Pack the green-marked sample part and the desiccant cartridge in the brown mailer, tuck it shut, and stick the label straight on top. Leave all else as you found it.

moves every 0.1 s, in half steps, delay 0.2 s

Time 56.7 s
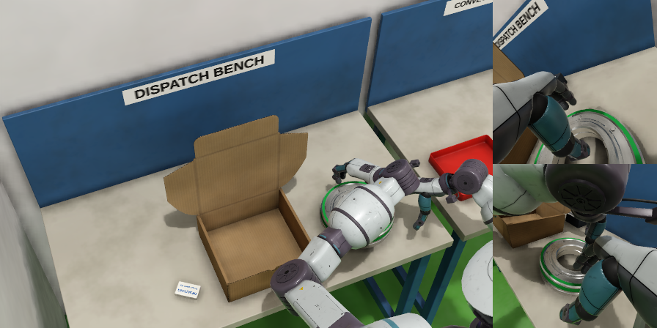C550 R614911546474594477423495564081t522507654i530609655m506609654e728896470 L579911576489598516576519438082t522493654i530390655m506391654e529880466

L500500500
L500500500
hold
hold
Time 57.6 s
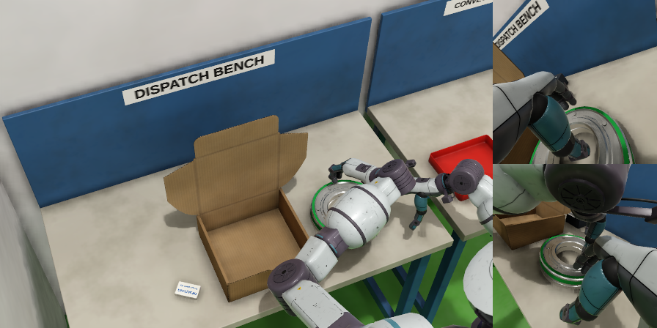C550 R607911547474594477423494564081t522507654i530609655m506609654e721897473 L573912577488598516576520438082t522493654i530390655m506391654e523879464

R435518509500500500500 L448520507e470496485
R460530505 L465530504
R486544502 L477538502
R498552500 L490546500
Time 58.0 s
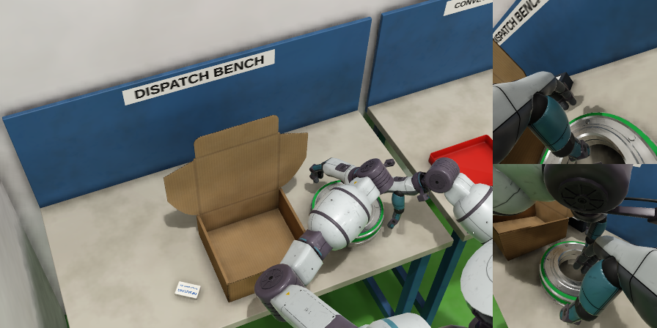C550 R593915549475594476423495564081t522507654i530609655m506609654e710900477 L559915579489598516576519438082t522493654i530390655m506391654e517879461

R502552500 L498546502
R500550500 L500546500
R500544500 L500544500
R500528500 L500528500
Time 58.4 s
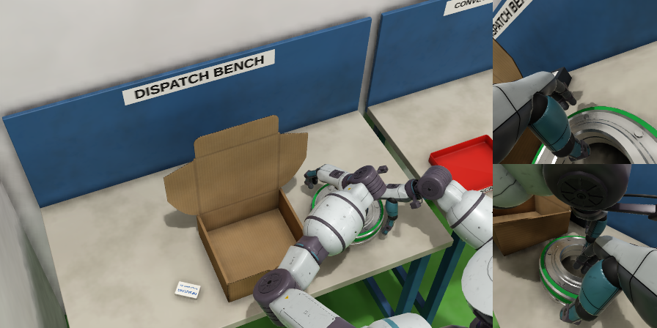C550 R592925550475594476423495564081t522507654i530609655m506609654e709903474 L557924580489598516576519438082t522493654i530390655m506391654e518883459

hold
R500500500
hold
hold
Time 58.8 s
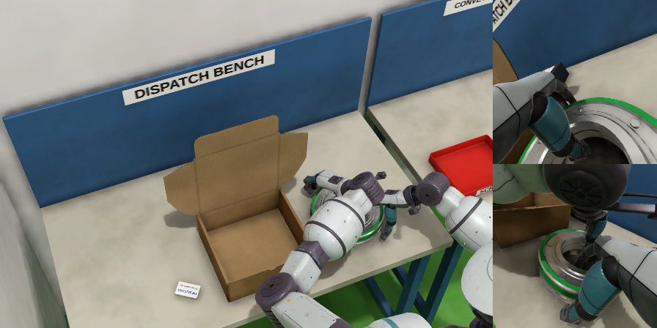C550 R592930550474594477423495564081t522507654i530609655m506609654e709903473 L557929580489598517576519438082t522493654i530390655m506391654e519884458

hold
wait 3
Rt500502500i500498500m500497500 Lt500498500i500502500m500503500
Rt500505500i500494500m500493500 Lt500494500i500506500m500507500
Rt500509500i500491500m500490500 Lt500491500i500509500m500510500
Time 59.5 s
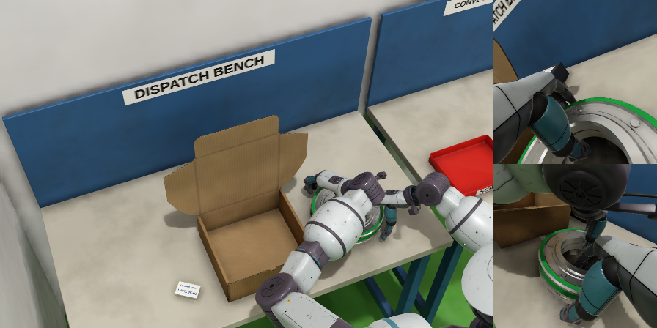C550 R592930550474594477423495564081t522507654i530609655m506609654e709904473 L557929580489598517576519438082t522493654i530391655m506391654e519884458

Rt500510500i500490500m500489500 Lt500490500i500510500m500511500
Rt500510500i500489500m500489500 Lt500490500i500511500m500511500
Rt500509500i500489500m500489500 Lt500491500i500511500m500511500
Rt500509500i500489500m500489500 Lt500491500i500511500m500511500
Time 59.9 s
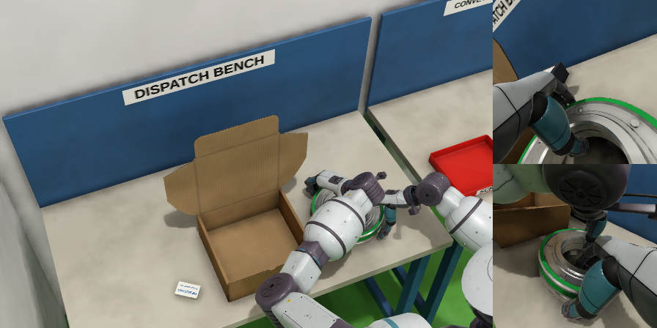C550 R592930550474594477423495564055t522519654i530595655m506595655e709904473 L557929580489598517576519438056t522481654i530404655m506405655e519884458

Rt500498500i500499500m500499500 Lt500496500i500501500m500499500
Rt500509498i500494498m500498498 Lt500493499i500506499m500502499
Rt501520496i500488497m500495497 Lt501482496i500512497m500506497
Rt502527494i500483496m500491497 Lt502475494i500519496m500511497
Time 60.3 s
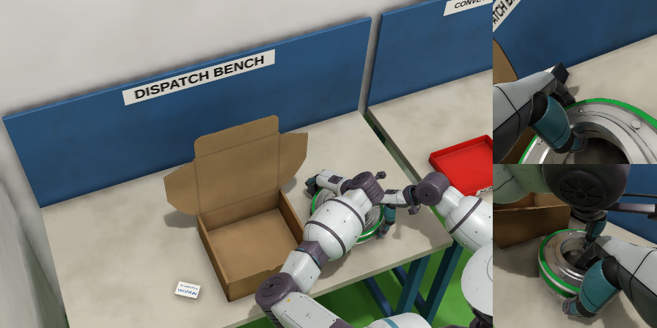C550 R591930550474594477423495564053t522520654i530593655m506593655e709904473 L557929580489598516576519438052t522479654i530407655m506406655e519884458

Rt502524495
Rt502526495i500480496m500488498 L502498498t502474494i499520495m500512497
hold
hold
Li500520496
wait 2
R502482498 L502480498e493490505
R504464499 L504462499e492484509
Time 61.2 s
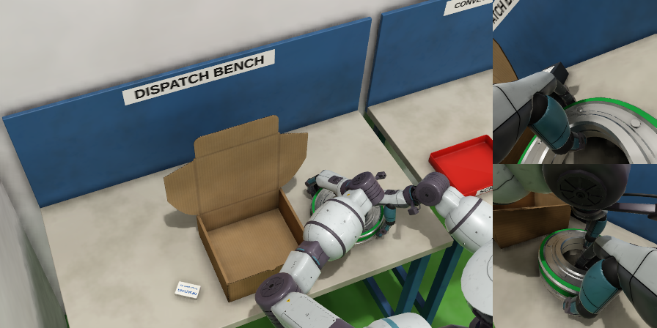C550 R592930550475594477423495564050t522521653i530592655m506592655e709904473 L557929580489598516576519437049t522477653i530408655m505408654e519884458

R516446503 L518444503e501480516
R533436506t503529494i500483496 L534436504e516478523
R558432504 L559436502e531482530
R572432507 L573434503e540482536
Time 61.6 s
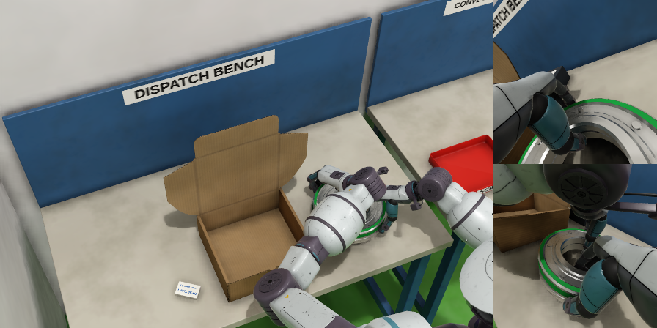C550 R595922551475594477423495564050t521521653i530591655m506591655e712901474 L560921581489598517576519437049t521478653i530409655m505409654e519881461

R568422506 L569422502e536476537
R549418498498496500500 L548420492500496502500e523474530
R509420485498492500500 L504424476500492502500e496478513
R470422476500490500500 L464426465500490500500e468482496
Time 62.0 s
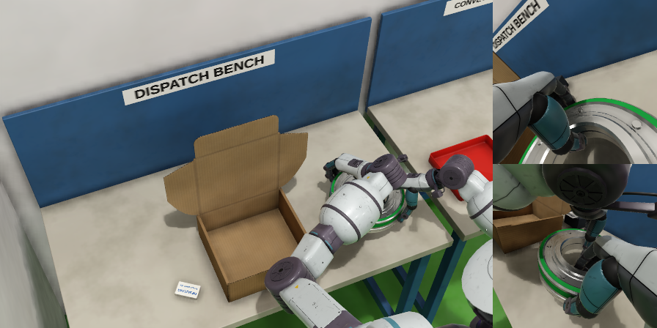C550 R608908551475594477423495563050t521520653i530591655m506591655e721895476 L573907581488598516576519438049t522478653i530409655m505409654e526877467

R438434469500490500500 L431440455500490500500e449486481
R426450469500490500500 L419454453500490500500e440492471
R420466468498492500500 L417470455500492500500e440496463
R418480467500492502500 L416482457500492502500e438498459
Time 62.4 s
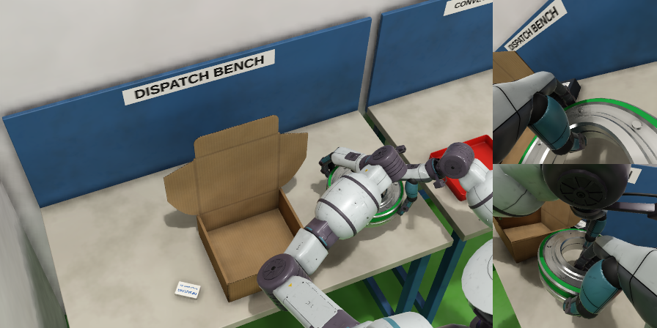C550 R598896546477594475418495558050t521520653i530591654m506591655e715892482 L561895573488598516580519444049t522479653i530409655m505409654e517874464

R416486467500494502500 L414490456498492502500e439498455
R415492467500494500500 L412494456498494502500e439500453
R414490469500494500500 L412494458500494500500e440498449
R415492467500492502500 L412492458502492500500e442496447
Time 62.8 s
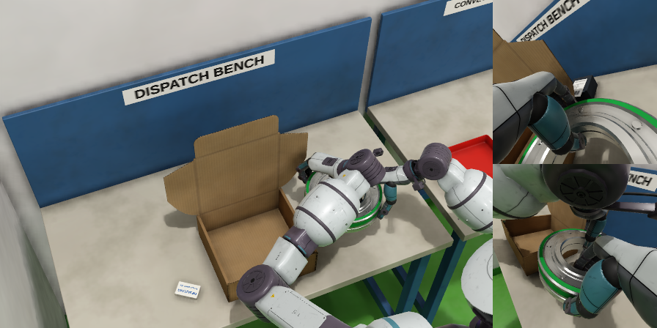C550 R581895540478594473416496554050t521520653i530591654m506591655e703894487 L544894565487598514583519447049t522478653i530409655m505409654e504874455

R415494467 L412496456500492500500e445494446
R416492467502494500500 L414494456500494502500e445494446
R416492467502494500500 L414494456500494502500e447492444
R414492469500494500500 L414494456500492500500e449490444
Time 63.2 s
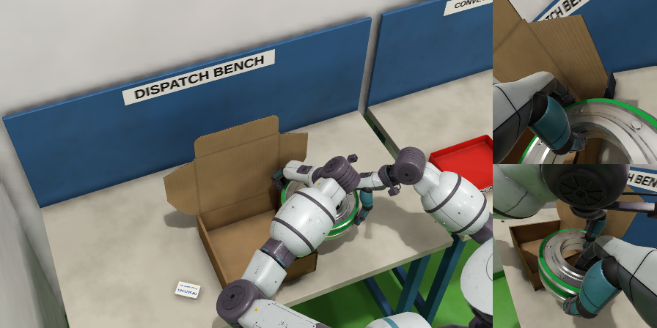C550 R564895534479594472413495550050t521520654i530591654m506591655e689895490 L525894558486598514585519451049t521478653i530409655m505409654e492873444

R414492469500494502500 L412494458e451488443
R412492468500494502500t504529494 L412494460500494500500e454486441
R412496468502496500500 L412498460500494502500e456486441
R412494470502496500500e442476520 L411496462e457482442
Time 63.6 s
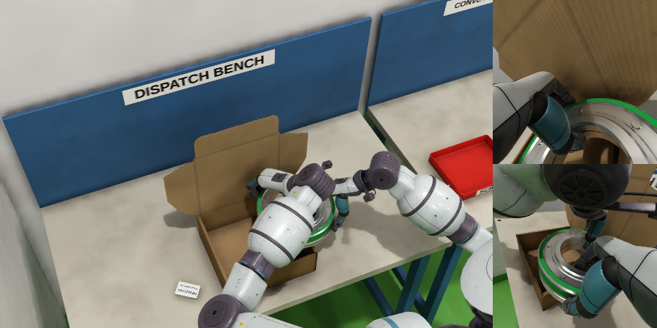C550 R546895528480594471411496546050t521520654i530590654m506591655e674895491 L506894550486598513587518455049t521478653i530409655m505409654e482871432

R414496471500496502500e448472521 L415496463502496500500e459482442
R419494476e443480512 L419496465502496500500e463482445
R435494476500498502500e447492501 L436496472e473484457
R452494483e460496499 L453496478500498502500e481488470
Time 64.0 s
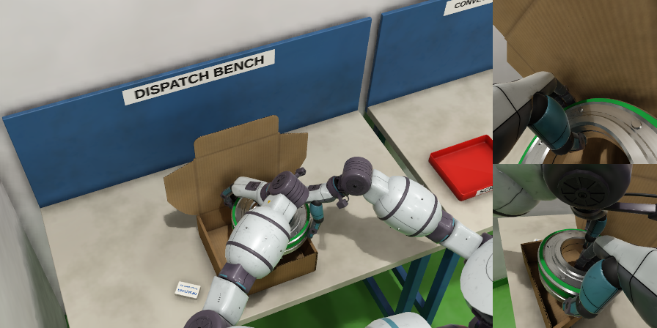C550 R528896523481594470410496543050t521520654i530590654m506590655e662890495 L487895543486598513589519458049t521478653i530409655m505409655e473868421

R477490492 L478492488e491492484
Le497496495
hold
Lt503472494m501510497
